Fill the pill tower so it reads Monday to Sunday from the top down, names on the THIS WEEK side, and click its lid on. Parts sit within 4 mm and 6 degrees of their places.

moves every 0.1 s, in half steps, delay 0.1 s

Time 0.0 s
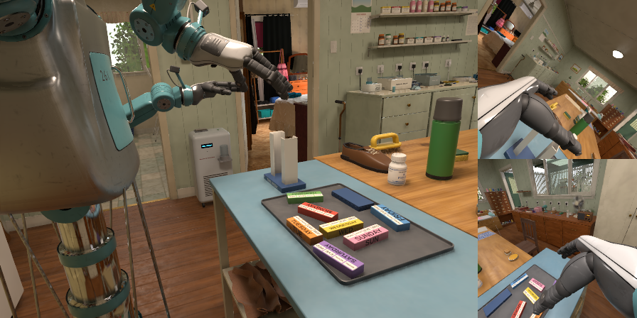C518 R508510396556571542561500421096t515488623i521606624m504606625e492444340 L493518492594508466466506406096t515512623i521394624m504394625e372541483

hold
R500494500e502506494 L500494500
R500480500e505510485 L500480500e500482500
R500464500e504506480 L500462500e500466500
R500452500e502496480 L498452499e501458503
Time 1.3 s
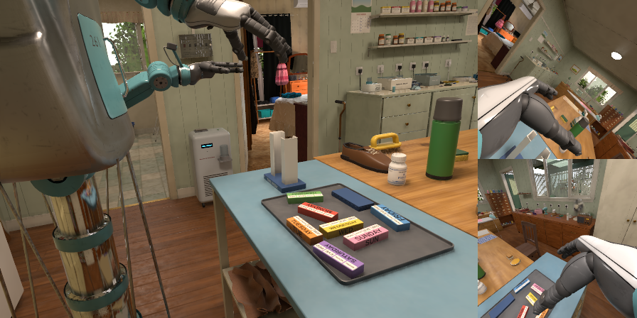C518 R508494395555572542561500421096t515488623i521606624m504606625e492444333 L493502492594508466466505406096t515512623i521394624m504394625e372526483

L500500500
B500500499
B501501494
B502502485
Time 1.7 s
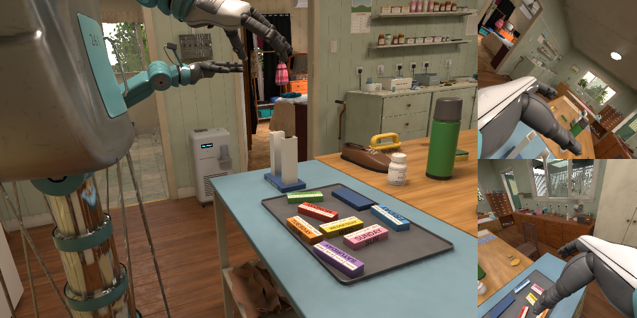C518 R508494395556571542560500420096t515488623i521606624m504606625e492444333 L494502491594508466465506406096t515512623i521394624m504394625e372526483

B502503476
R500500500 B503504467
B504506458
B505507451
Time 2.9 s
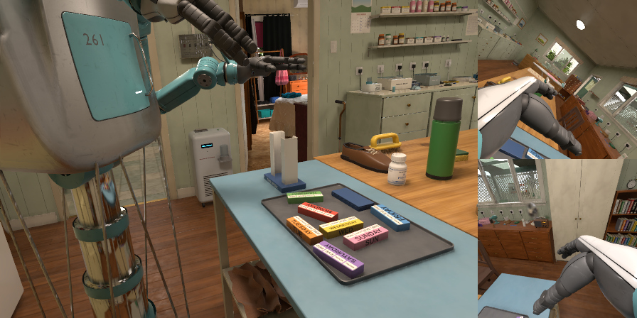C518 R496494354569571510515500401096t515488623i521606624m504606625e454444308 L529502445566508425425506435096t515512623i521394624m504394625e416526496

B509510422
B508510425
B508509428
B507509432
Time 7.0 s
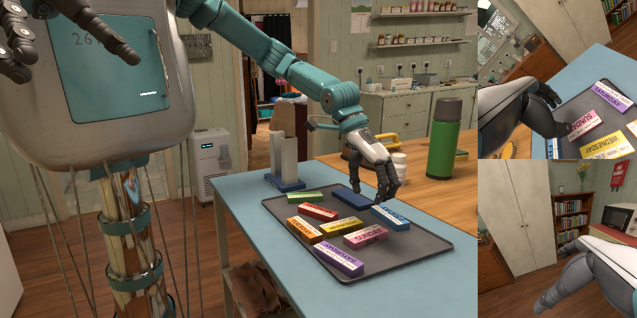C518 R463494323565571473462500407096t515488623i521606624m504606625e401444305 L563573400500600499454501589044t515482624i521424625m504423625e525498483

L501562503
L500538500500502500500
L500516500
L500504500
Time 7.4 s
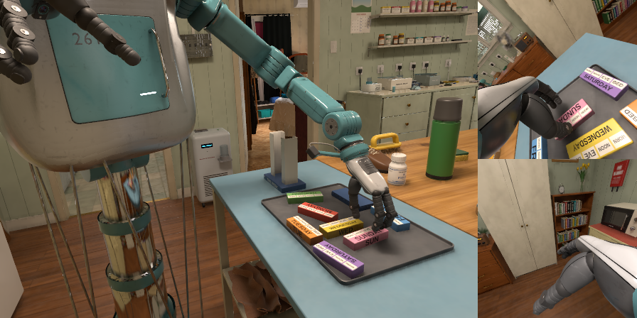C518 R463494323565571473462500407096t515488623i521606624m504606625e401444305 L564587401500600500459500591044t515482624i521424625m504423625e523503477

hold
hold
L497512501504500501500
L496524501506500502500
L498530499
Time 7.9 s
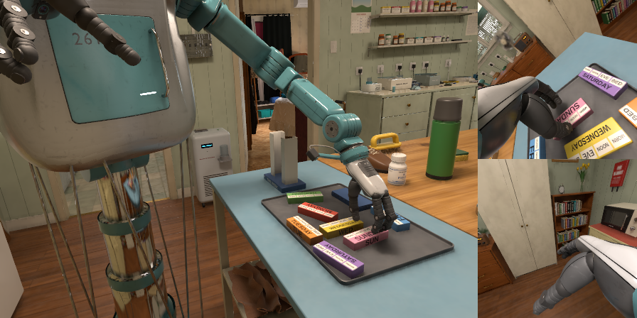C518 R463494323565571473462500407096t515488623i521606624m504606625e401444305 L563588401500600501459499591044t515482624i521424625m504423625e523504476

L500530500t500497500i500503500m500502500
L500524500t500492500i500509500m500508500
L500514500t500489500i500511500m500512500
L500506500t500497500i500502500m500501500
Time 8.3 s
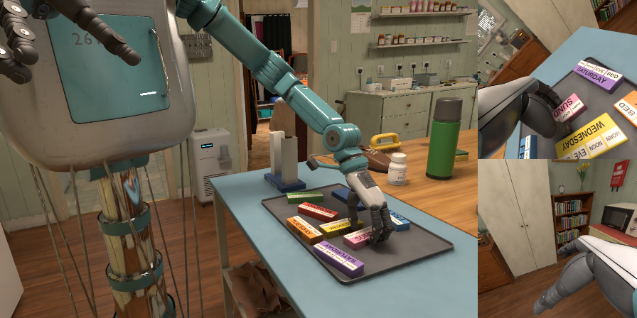C518 R463494323565571473462500407096t515488623i521606624m504606625e401444305 L563594401499600502459497591038t516479624i521427626m504426625e522506472

Lt500492498i500503498m500499499
Lt501486496i500507497m500500498
Lt501485497i500509498m500503499
L500500500t501486497i499511498m500505499
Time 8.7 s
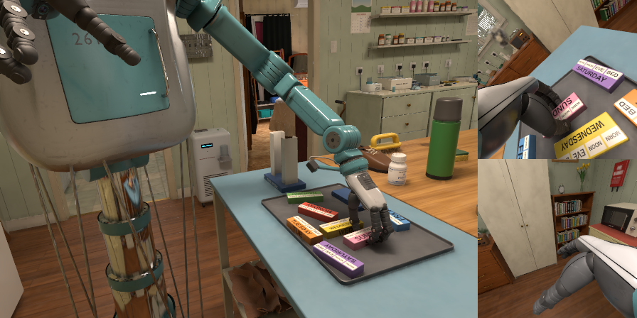C518 R463494323565571473462500407096t515488623i521606624m504606625e401444305 L563595401499600502459498591032t515476624i521429625m504428625e521507472

L500490500
L499476502
L496452511500506500500
L491434527500512500500
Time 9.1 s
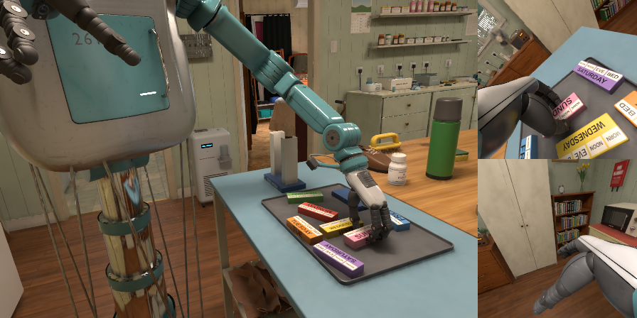C518 R463494323565571473462500407096t515488623i521606624m504606625e401444305 L563593401499600502459497591031t515476624i521430625m504429625e522506473

L484422549500524500500
L476418572499536502500
L469420595501546503500
L463424608501554503500
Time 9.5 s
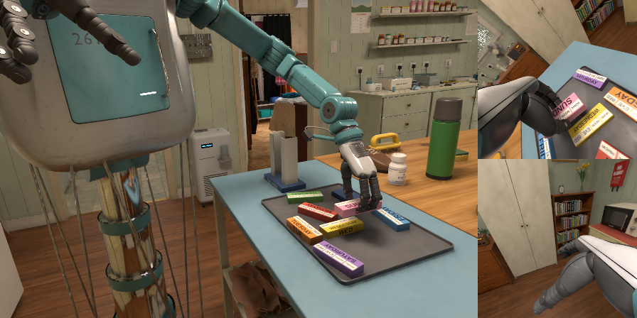C518 R463494323565571474462500407096t515488623i521606624m504606625e401444305 L560577411500600503475498597031t515476624i521430625m504429625e526493489

L461426613499558502500
L461426613499558502500
L462430612499558502500
L463436612499558502500
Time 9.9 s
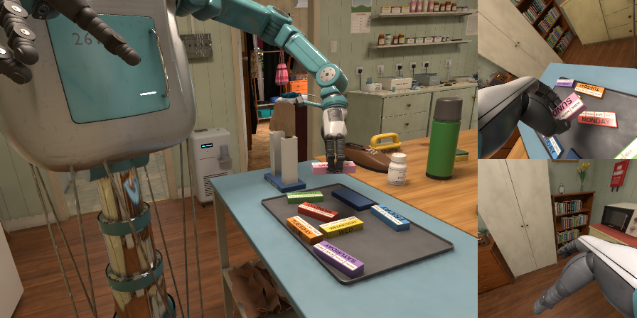C518 R463494323565571474462500407096t515488623i521606624m504606625e401444305 L551561435501600503515497599031t515476624i521430625m504429625e526470505

Re500502500 L463450612499558502500e499394504
L463466612500556500500
L465482615500556500500
L464494617499558502500
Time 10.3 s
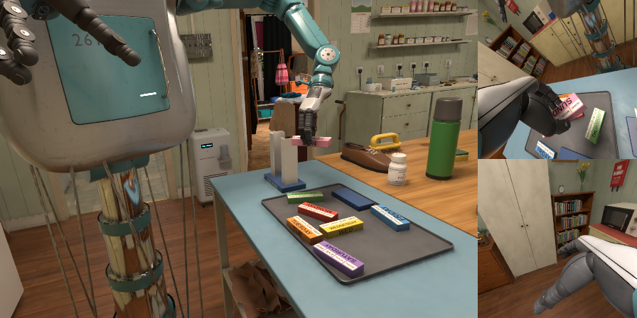C518 R463494323565571474462500407096t515488623i521606624m504606625e401444305 L543550459502600502555497584031t515476624i521430625m504429625e526447507

L464500617499558502500
L465500613502556501500
L467500601502550501500e487490513
L472500586500542500500e484492516
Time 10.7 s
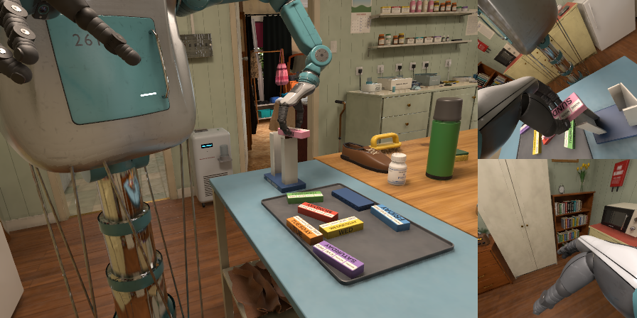C518 R463494323565571473462500407096t515488623i521606624m504606625e401444305 L535549483502600501584497554031t515476624i521430625m504429625e524440508

L480502561500530500500e491496510
L488502538502518501500e494496504
L496500518502508501500
hold
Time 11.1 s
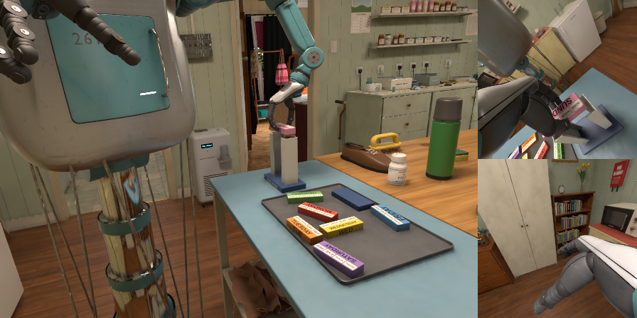C518 R463494323565571473462500407096t515488623i521606624m504606625e401444305 L530549497502600500594498533031t515476624i521430625m504429625e522439510

hold
hold
L501510498
L501520498502500501500
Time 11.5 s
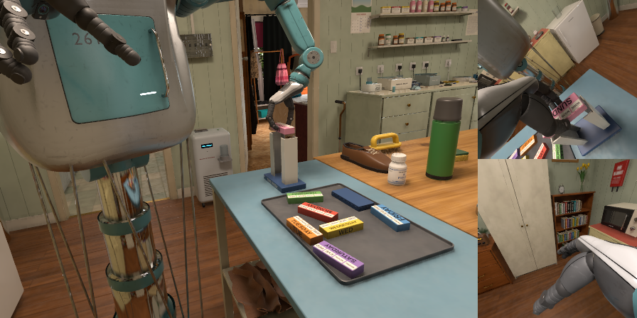C518 R463494323565571473462500407096t515488623i521606624m504606625e401444305 L530549498502600501595498532031t515476624i521430625m504429625e522439510

L500524500
L500528500
L500544500
L500562500
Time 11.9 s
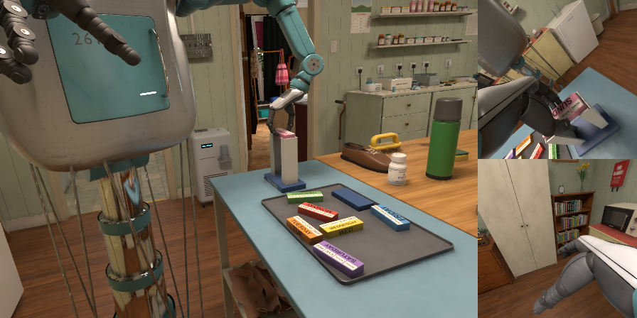C518 R463494323565571473462500407096t515488623i521606624m504606625e401444305 L531555498502600502595498532031t515476624i521430625m504429625e523444510

L500576500
L500584500
L500586500501500498500
L500582500
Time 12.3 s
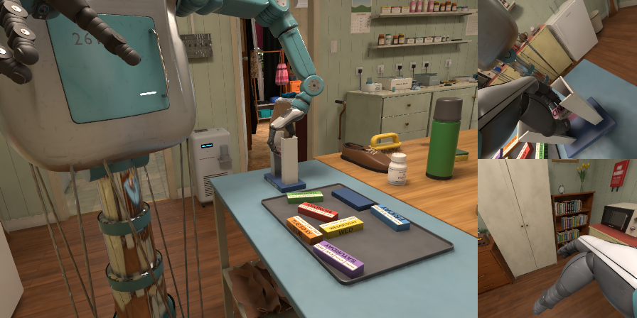C518 R463494323565571474462500407096t515488623i521606624m504606625e401444305 L531572498502600502595498532031t515476624i521430625m504429625e525458509

L500572500
L500560500
L500546500
L500532500t501489497i500508498m500503499
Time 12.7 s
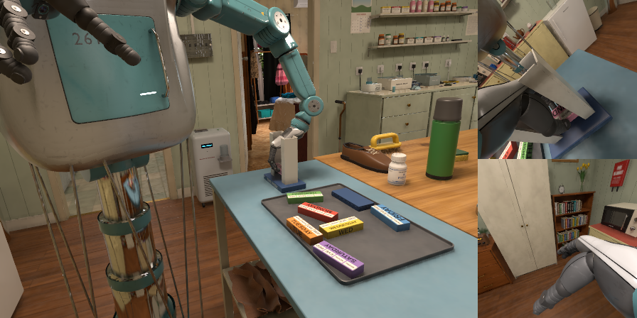C518 R463494323565571474462500407096t515488623i521606624m504606625e401444305 L531587498502600502595498532031t515476624i521430625m504429625e524474505

L500518500t500496500i500503500m500501500
L500510500t500501500i500499500m500499500
Lt500501500i500499500
Lt500501500i500498500m500498500
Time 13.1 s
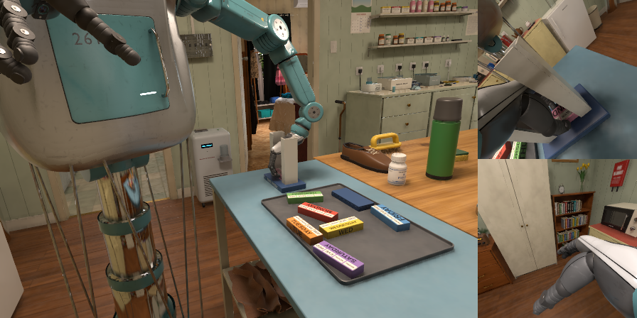C518 R463494323565571473462500407096t515488623i521606624m504606625e401444305 L531591498502600502595497532034t515477624i521429625m504428625e524479504

Lt500502500i500498500m500497500
Lt500506500i500495500m500495500
Lm500497500
Lm500498500
hold
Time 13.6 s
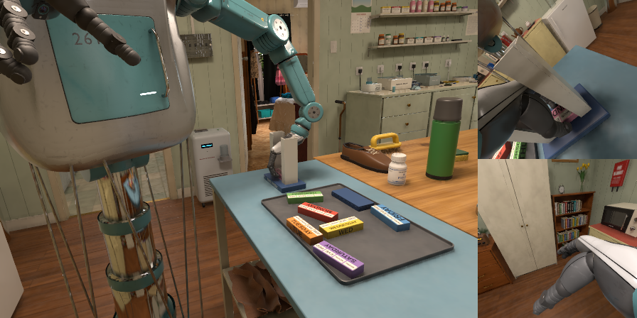C518 R463494323565571473462500407096t515488623i521606624m504606625e401444305 L531591498502600502595497532044t515482624i521424625m504423625e524479504

L500490500
L500476500
L500452500
L500428500
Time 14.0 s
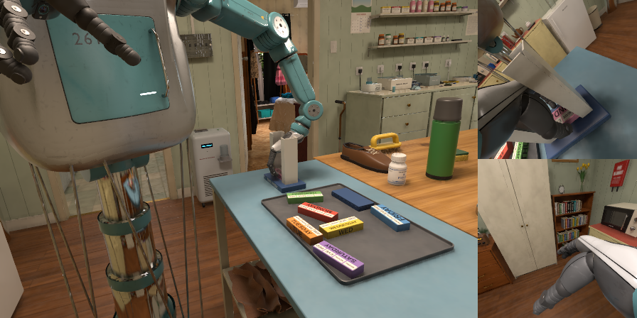C518 R463494323565571473462500407096t515488623i521606624m504606625e401444305 L531589498503600502595497532046t515484624i521423625m504423625e524477505

L500404500
L500388500
L500386500
L499394497
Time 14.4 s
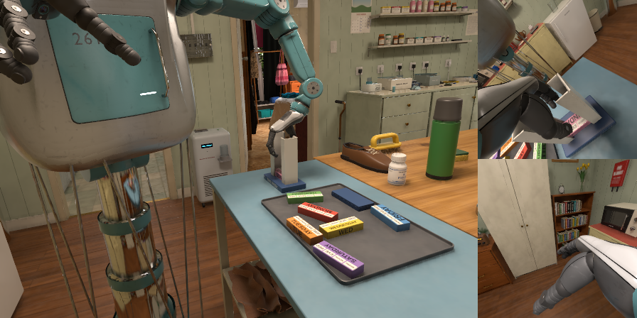C518 R463494323565571473462500407096t515488623i521606624m504606625e401444305 L531569498503600502595496532046t515484624i521423625m504423625e525457509

L501416484
L504442468
L507470441
L508492416
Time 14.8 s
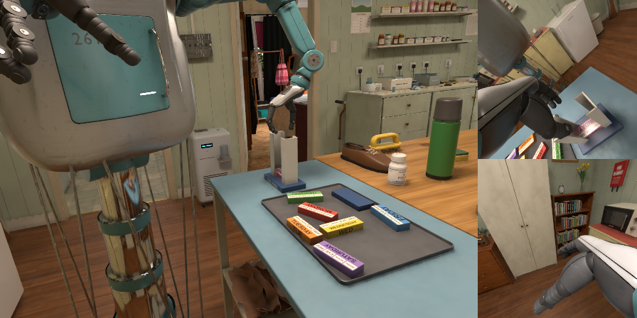C518 R463494323565571473462500407096t515488623i521606624m504606625e401444305 L531550494503600502595497532046t515484624i521423625m504423625e523440509

L510506398499494502500
L511514388500484500500
L513520384498470499500
L513522384498456499500
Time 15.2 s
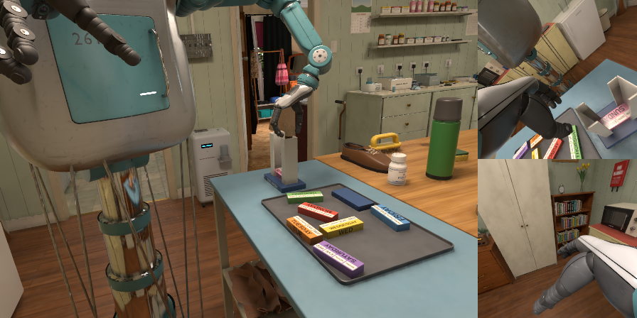C518 R463494323565571473462500407096t515488623i521606624m504606625e401444305 L533551473502600502593497536046t515484624i521423625m504423625e525447508

L513524384500442500500
L511524384500434500500
L510524385498430499500
L509524387498430499500
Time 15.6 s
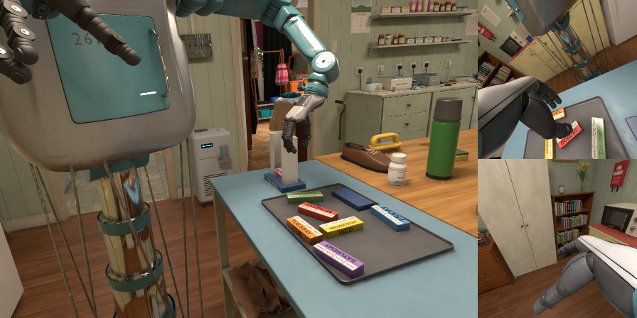C518 R463494323565571473462500407096t515488623i521606624m504606625e401444305 L535556448501600503572497570046t515484624i521423625m504423625e527460506

L510524392501434498500
L511524396501438498500
L509522402498440499500
L507520408498444499500
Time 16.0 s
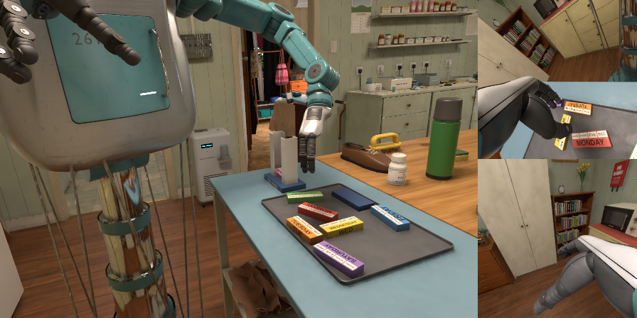C518 R463494323565571473462500407096t515488623i521606624m504606625e401444305 L538561425500600504530496595046t515484624i521423625m504423625e528473501

L507520408498444499500
L508522404499442497500
L511524403501438498500
L511524403501434498500
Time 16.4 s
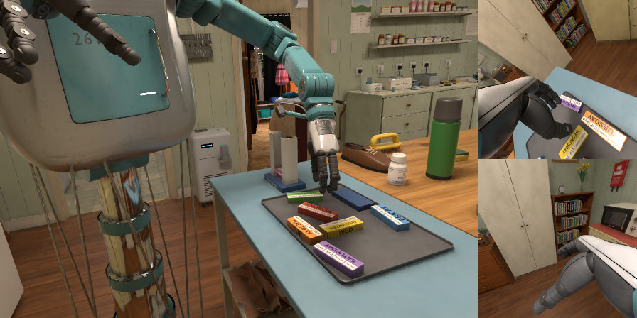C518 R463494323565571473462500407096t515488623i521606624m504606625e401444305 L539565404499600503489497599046t515484624i521423625m504423625e528487492

L510526417501430498500
L508526437501428498500
L504528463501430498500e453566443
L501528485501430498500e452554455
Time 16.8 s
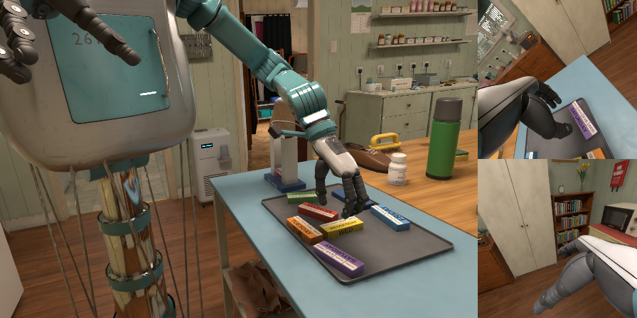C518 R463494323565572473462500407096t515488623i521606624m504606625e401444305 L541570386497600502442497581046t515484624i521423625m504423625e520507476

L501528498501430498500e450548459
L499528504503430499500e450542454
L499528504503430499500e452536447
L499528502503430499500
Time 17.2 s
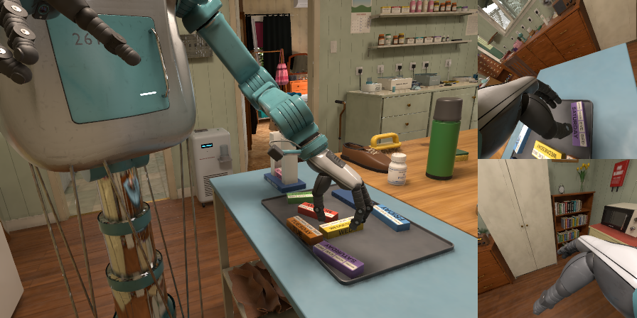C518 R463494323565571473462500407096t515488623i521606624m504606625e401444305 L542575384497600501409497541046t515484624i521423625m504423625e510517466

L497528501501430498500
L499526502501430498500
L499524502503432499500
L500524500502436501500
